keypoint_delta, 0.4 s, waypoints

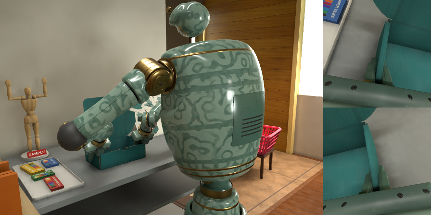R -138 454 1323, -36 81 45, 78 1 62, 9. L -333 453 1182, -37 80 47, 78 -1 62, 9. Base. Camera 1209, 0 18 98, 100 2 0

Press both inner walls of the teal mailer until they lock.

R498512504487499489513500510 L496511502515501510488501489 B500500500
